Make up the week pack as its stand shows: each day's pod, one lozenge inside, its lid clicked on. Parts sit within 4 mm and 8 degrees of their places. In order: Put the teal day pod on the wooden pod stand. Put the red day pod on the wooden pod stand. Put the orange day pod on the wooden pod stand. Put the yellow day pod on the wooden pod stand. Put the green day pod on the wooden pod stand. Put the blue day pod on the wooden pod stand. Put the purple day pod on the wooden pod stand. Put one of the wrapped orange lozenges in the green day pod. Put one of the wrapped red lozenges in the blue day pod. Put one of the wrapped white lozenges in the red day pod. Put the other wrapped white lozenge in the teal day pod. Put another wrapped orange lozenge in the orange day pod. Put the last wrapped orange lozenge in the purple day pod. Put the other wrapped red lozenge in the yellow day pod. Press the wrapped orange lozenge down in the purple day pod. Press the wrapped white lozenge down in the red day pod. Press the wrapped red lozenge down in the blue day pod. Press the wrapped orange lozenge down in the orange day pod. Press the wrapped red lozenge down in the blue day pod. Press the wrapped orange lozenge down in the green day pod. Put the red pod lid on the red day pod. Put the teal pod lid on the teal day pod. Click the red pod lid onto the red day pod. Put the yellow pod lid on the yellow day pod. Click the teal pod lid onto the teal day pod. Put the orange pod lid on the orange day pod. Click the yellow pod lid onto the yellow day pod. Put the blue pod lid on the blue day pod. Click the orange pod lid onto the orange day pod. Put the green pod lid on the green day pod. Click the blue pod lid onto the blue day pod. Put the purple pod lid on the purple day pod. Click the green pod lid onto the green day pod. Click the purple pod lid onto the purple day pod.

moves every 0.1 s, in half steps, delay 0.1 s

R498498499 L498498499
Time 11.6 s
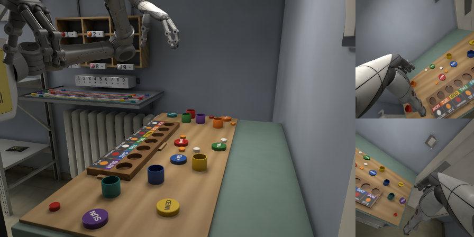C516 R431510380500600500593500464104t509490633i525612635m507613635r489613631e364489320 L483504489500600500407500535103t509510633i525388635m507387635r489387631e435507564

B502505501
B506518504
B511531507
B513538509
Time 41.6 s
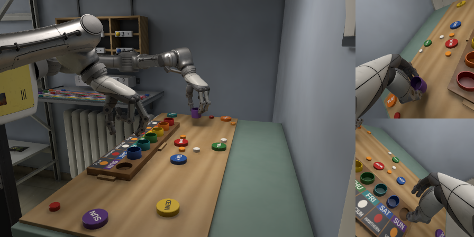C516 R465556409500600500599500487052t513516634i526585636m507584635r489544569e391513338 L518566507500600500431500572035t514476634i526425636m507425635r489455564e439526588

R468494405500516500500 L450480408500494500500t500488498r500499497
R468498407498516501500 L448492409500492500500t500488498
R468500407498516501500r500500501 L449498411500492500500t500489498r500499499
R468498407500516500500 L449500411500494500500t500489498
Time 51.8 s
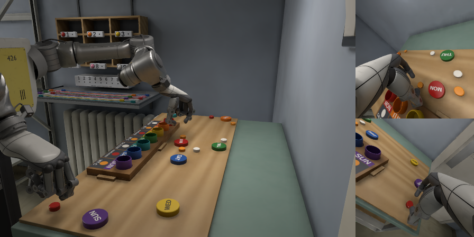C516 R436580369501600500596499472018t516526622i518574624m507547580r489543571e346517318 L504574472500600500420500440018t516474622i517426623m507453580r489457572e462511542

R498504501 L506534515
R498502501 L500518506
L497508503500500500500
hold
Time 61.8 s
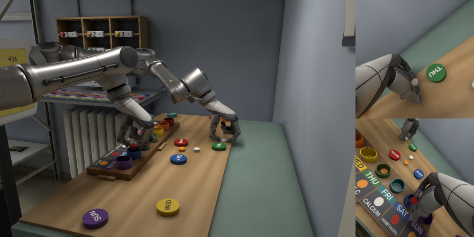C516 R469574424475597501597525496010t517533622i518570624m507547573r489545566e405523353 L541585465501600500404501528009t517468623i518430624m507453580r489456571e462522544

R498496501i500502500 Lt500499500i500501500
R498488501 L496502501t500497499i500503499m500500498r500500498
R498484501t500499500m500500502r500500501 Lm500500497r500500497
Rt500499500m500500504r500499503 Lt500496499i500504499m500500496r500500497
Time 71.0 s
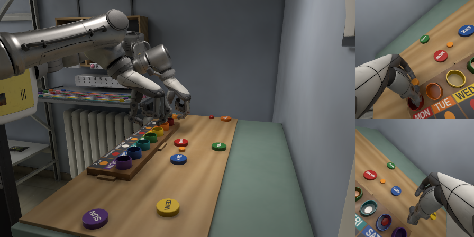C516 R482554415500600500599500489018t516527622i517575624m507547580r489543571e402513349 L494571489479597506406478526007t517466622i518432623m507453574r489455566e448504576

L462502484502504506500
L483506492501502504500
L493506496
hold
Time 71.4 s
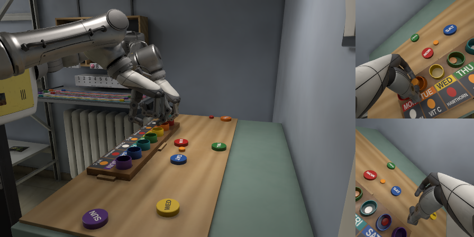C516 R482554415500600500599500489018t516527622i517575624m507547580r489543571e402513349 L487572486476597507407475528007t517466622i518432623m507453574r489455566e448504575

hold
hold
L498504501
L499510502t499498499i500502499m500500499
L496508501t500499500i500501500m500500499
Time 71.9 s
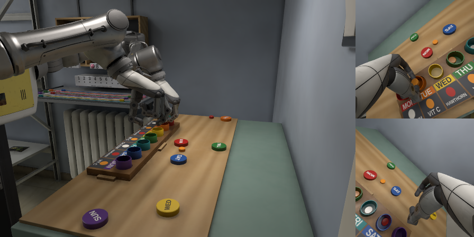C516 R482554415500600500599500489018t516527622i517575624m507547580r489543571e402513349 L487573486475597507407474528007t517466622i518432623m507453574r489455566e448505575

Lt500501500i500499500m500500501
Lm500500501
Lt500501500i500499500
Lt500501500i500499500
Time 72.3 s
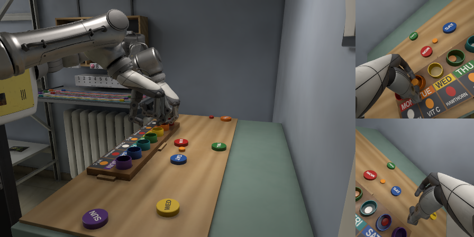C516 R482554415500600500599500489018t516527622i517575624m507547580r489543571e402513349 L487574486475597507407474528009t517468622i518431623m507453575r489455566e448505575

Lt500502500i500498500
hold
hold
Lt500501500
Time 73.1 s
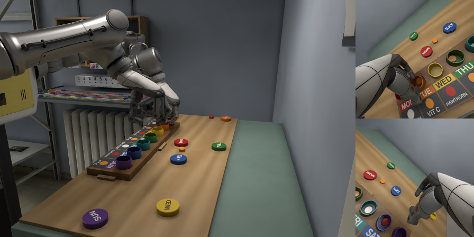C516 R482554415500600500599500489018t516527622i517575624m507547580r489543571e402513349 L487574486475597507407474528012t516470622i518429623m507453575r489455566e448505575

R508498514500510500500
R519498530500518500500 L498490501m500500501r500500501
R529500543499524498500 L501482502t500502500i500499500m500500502r500501502
R536504552499530498500 L507484510499496498500t499503500i499497500m500500503r500501504
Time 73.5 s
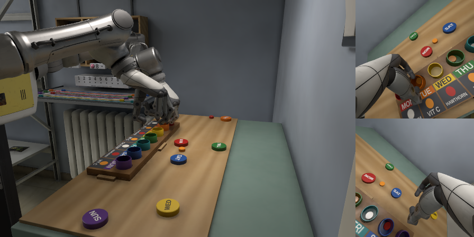C516 R486554420500600500598500479018t516527622i517575624m507547580r489543571e409512357 L487573486475597507407474528013t516470622i518429623m507453575r489455566e448504575

R540514557499532498500e552508583 L516490520501494498500m500500503r500501504
R540532559499534498500 L534494538501490496500m500500503
R540552557499534498500 L551496554500484492500i500499500r500500502
R540564557499532498500 L561498565499480490500e483498522
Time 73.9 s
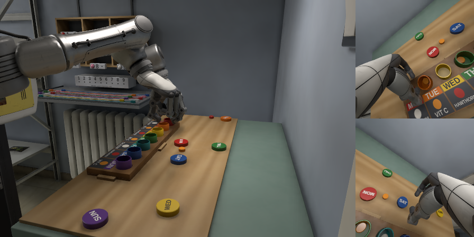C516 R495560432500600500590500456018t516527622i517575624m507547580r489543571e419514376 L493571493478597506405477522017t516473622i517426624m507453579r489457570e445504579

R539572555499530498500 L567498570500478487500e485498519
R531572543499526498500 L568496569500478487500e488504516
R522564531499520498500 L567496570501478489500m500500501e491508513
R509546516499512498500 L566496568501478489500e493506510
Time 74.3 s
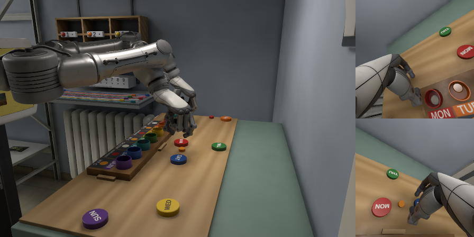C516 R503575443500600499578500438018t516527622i517575624m507547580r489543571e424521395 L508571508484599503401484506017t516473622i517425624m507453580r489456571e442504584

R502528506 L566498568500480487500e494506508
R498512499 L567496570500480487500
L567496570500478487500
R498498499 L567502570500478487500
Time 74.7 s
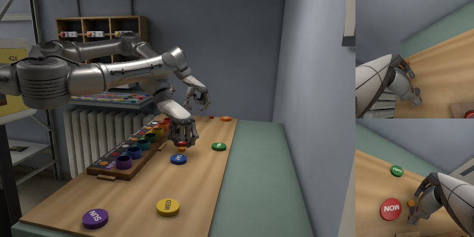C516 R504581445500600499576499435018t516527622i517575624m507547580r489543571e425523397 L524571524492600501401492490017t516473622i517425624m507453580r489456571e440505586

L563510567500480487500
L554526555501482489500
L539540541502486491500
L521538523
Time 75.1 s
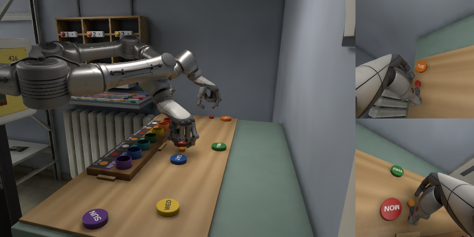C516 R504581445500600499576499435018t516527622i517575624m507547580r489543571e425523397 L538575538499600500403499475017t516473622i517425624m507453580r489456571e442510585

L507526508501498496500
L499512502
Le505500494
L497498497500500500500
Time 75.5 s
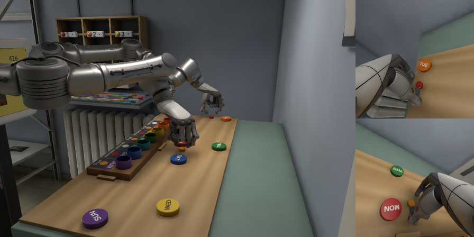C516 R504581445500600499576499435018t516527622i517575624m507547580r489543571e425523397 L540581540501600500404501474017t516473622i517425624m507453580r489456571e442511585

hold
L498498499
R498500499 L498498499
R498510499 L497508497
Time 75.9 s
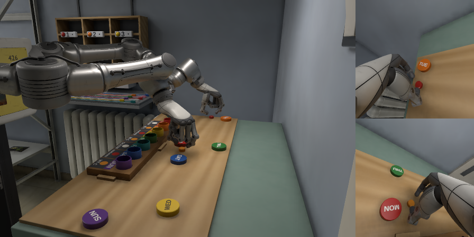C516 R504581445500600499576499435018t516527622i517575624m507547580r489543571e425523397 L540581540501600500404501474017t516473622i517425624m507453580r489456571e442511584

R498520499t500502500i500498500 L497520497t500498500i500502500
R498522499t501506500i501494500 L499522498t501495500i501505500
R498516499 L499516498t501495500
R496508499t501506500i501494500 L498508499t501495500i501505500
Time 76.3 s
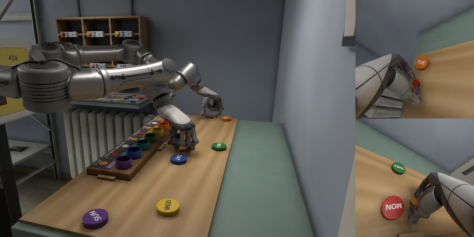C516 R504585444500600499576499435012t516531623i518571624m507547580r489543571e424526397 L540585540501600500404501474011t516469622i518429624m507453580r489456571e443513584

R496504499t501506500i501495500 L496502499t501495500i500505500
Rt501506500i500495500 Lt501495500
Rt500501499i500499499 Lt500499500i500501500
R494506502t500503499i500496499m500500499r500500499 Lt500497499i500503499m500500498r500500499
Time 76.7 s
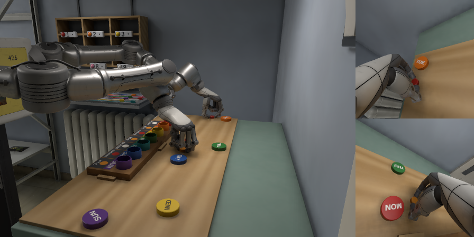C516 R504585444501600499576499435007t517535623i518570624m507547580r489543571e424526397 L540585540501600500404501474007t517466623i518431624m507453580r489456571e443514584

Rm500500497r500501497 Lm500500497r500500497
Rr500500497 Li500504499m500500496
R496502501m500500497r500500497 L496500499t500497499i501504499m500500497r500500497
R494490502t500502499m500500497r500501497 L496488499
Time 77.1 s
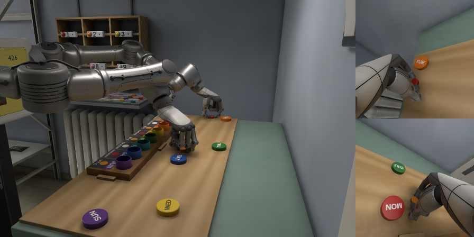C516 R505585444501600499576499435007t517535622i518570624m507547576r489543568e424526397 L540585540501600500404501474007t517465622i518431624m507453576r489456568e443514584

R491476498 L494472495t500497499m500499498r500499498
R483458486501494502500 L485454484501504502500
R471446473504490505500 L472444469501508504500
R452444456505484509500e483482428 L456442448500514506500
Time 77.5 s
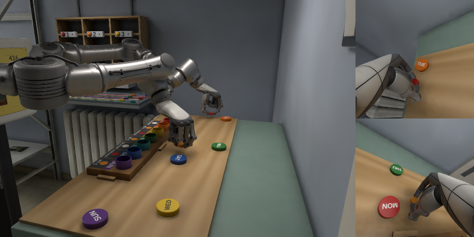C516 R501578442499600500579501438007t517535622i518569624m507547574r489545565e424521391 L537578536500600501403500476007t517465622i518431624m507452575r489455566e442510585

R437452441505476511500e473488408 L443450433500518508500
R430470433506472513500e462498399 L436470423500520508500e505480490
R428484432506472515500e454508399 L434486419501522510500
R425494430507472517500 L435496421501524510500
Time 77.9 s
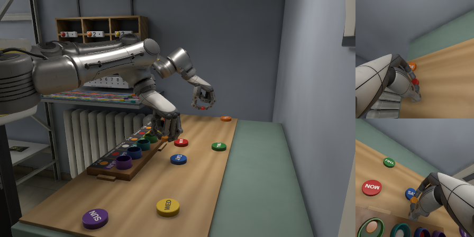C516 R487571429491600503589510455007t517535622i518569624m507547574r489545565e415520369 L524570520494600501401494491007t517465622i518431624m507452574r489455566e442505584

R425500430507472517500 L433500422501524510500
R426500432506472515500 L433498420499522511500
R429500435506472515500 L433498420499522511500
R438500445506476513500 L433498420501522510500
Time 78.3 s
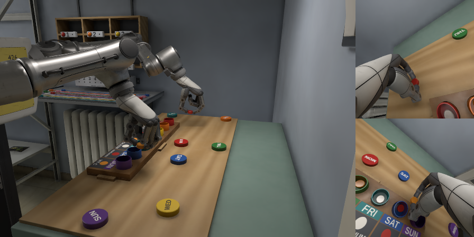C516 R471571414480598504595521475007t517535622i518569624m507547574r489545565e402521350 L510571503487599503401487508007t517465622i518431624m507452574r489455566e444505581

R452500458505482509500 L434498419501522510500e525496464
R474504474504490505500 L435498421501522510500
R488508489501496504500 L435498421501522510500
L435498421499522511500
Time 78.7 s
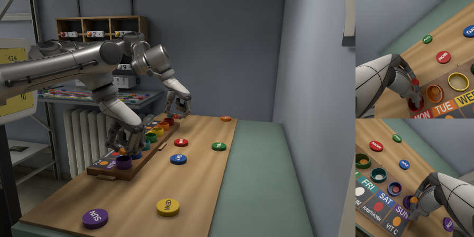C516 R464572408475597504595525484007t517535622i518569624m507547574r489545565e396523343 L495571486481598507405480525007t517465622i518431624m507452574r489455566e449504573

R498500499501500502500 L436500425499520511500
L443498435500518508500
L458498450499514504500
L474502470499508504500e512500476
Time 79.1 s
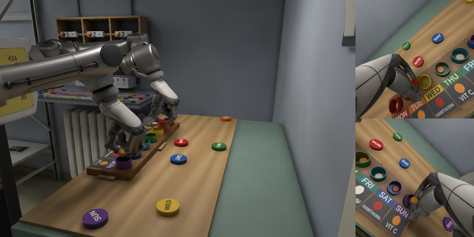C516 R464572408474597504595526484007t517535622i518569624m507547574r489545565e396523343 L484571472477597510411475537007t517465622i518431624m507452574r489455566e454505564

L488508489
hold
hold
L498498501
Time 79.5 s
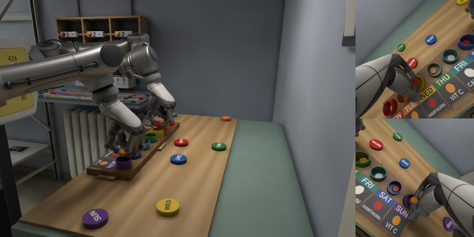C516 R464572408474597504595526484007t517535622i518569624m507547574r489545565e396523343 L482572470476597510411474538007t517465622i518431624m507452574r489455566e455505563

hold
R498500501 L498500501
R499506502 L496506501
R497510503t500502500i501498499 L496510501t500498499i500503499m500500499r500500499
R496508501t500501500i500499500 L498508501t500499500i500501500m500500499r500500499
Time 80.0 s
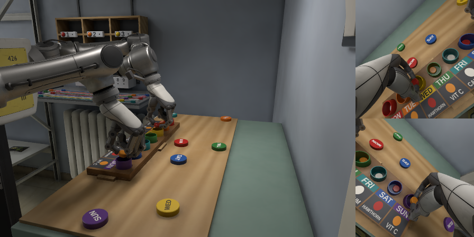C516 R464574408474597504595526484007t517535622i518569624m507547574r489545565e396524343 L482573470476597510411474538007t517466622i518431624m507452574r489455566e455506563

Rt500499500i500501500 Lt500501500i500499500m500500501r500500501
Lm500500501r500500501
Rt500499500i500502500 Lt500501500i500499500
Rt500499500 Lt500501500i500499500
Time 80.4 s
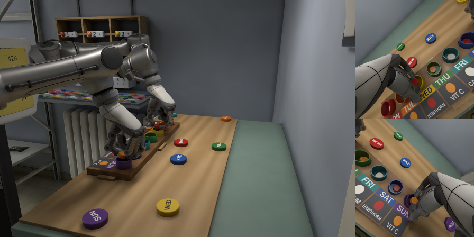C516 R464574408474597504595526484009t517533623i518570624m507547574r489545565e396524343 L482574470476597510411474538009t517467622i518430624m507452575r489455566e455506563

Rt499497499i499504500 Lt500503500i500497500
Ri499504501 Li500496500
Rt500498500i499505501
hold
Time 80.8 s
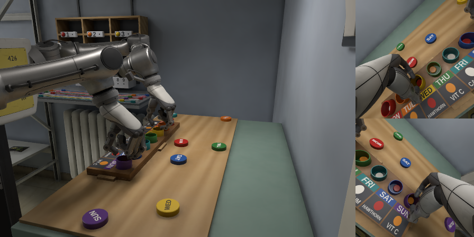C516 R464574408474597504595526484013t516530622i518572623m507547574r489545565e396524343 L482574470476597510411474538013t516469622i518427623m507452575r489455566e455506563

Ri499504501 Li499498500
L498500501
hold
Li500499501
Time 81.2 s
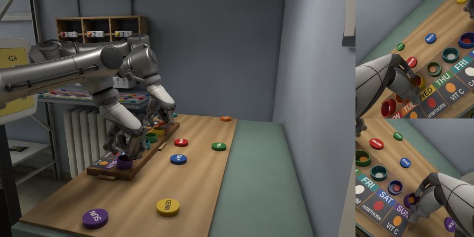C516 R464574408475597504595526484014t516530622i517574624m507547574r489545565e396524343 L482574470476597510411474538014t516470622i518427623m507452575r489455566e455507563

L498498501
R498494501 L498490501
R500484500500500500500t499497500i499504501m500500501r500500501 L498482501499502498500t500503500i500497501
R505476503499500496500m500500503r500499503 L506474505499502496500t499504500i499498500m500500503r500501502
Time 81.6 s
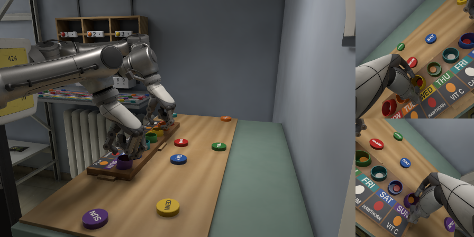C516 R464573408475597504595526484016t516530622i517576624m507547574r489545566e396523343 L482572470476597510411474539015t516470622i518425624m507452575r489455566e455506564

R512470507498498492500i500500499m500500504r500499504 L515466514498502494500i499500500m500501504r500501504
R527452513499498488500i501498499m500500504r500499504 L531448528495502489500m500501504
R541436519499496482500 L547430540491504482500
R550432523497494476500i500498500m500501502r500500502 L558430550489504478500m500500502r500500501
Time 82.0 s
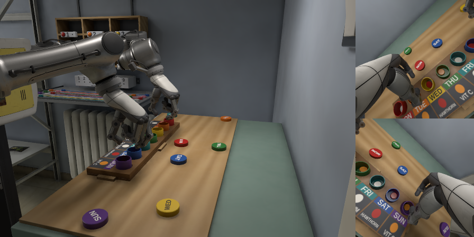C516 R471563411483599503598517486018t516527622i518576624m507546579r489543570e399518346 L490562476485599507410484541018t516474622i517425624m507453579r489456570e450501571

R552440522495496474500 L559444551489504478500r500500501
R542460517496496478500 L550466544492504481500e475494536
R529480512498496486500e512504513 L536486531494502487500e484500523
R514496504500498492500 L519498515498502492500e493502510
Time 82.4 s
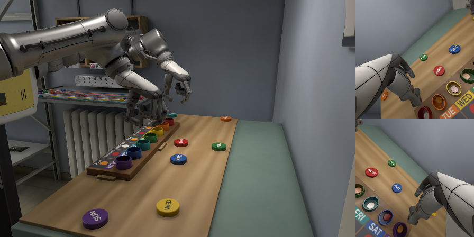C516 R481554415498600499599502489018t516527622i517575624m507547580r489544571e402514350 L502554485498600500410498544018t516474622i517425624m507453580r489456571e444499579

R504502501 L505502503499500496500
hold
hold
hold
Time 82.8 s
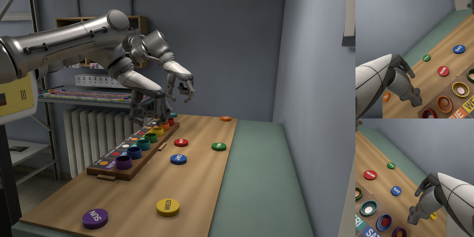C516 R482554415500600500599500489018t516527622i517575624m507547580r489544571e403515350 L503554486500600500410500544018t516474622i517425624m507453580r489456571e444500580

Lt500497500i500496501m499500501
Lt503482503i500482506m499501516r500501507
Lt508453499i503448500m497469549r498491536
Lt511437488i508433485m497412547r494447557
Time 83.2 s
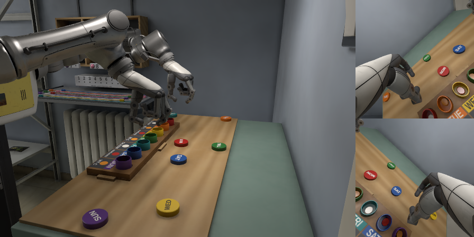C516 R482554415500600500599500489018t516527622i517575624m507547580r489544571e403515350 L503554486500600500410500544012t518455626i517403630m506452603r489458583e444500580

Lt511443478i510445477m499390515r492399534
Lt508465479i508476485m501418485r494398496
Lt504484486i505490491r498438475
Lt501495495i501500501m500493494
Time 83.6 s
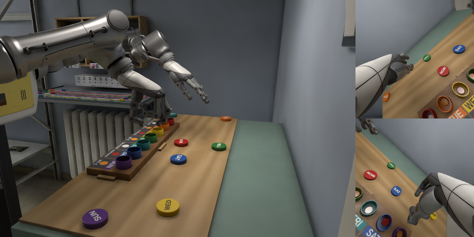C516 R482554415500600500599500489018t516527622i517575624m507547580r489544571e403515350 L503554486500600500410500544037t530399605i528350609m505342618r481349611e444500580

Lt499506502i494522518m499520512r500505504
Lt497520500i490558531m499572516r502553523
Lt494539491i491587523m501604482r506599503
Lt494548483i497575507m503584454r507596460
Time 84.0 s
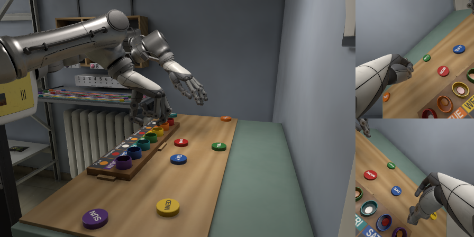C516 R482554415500600500599500489018t516527622i517575624m507547580r489544571e403515350 L503554486500600500410500544000t526418606i517399638m504414631r484401629e444500580

Li501543499m502539453r506556447
Li501517497m501508478
Li500504499
Lt500502498i501506498m500500495r500500494
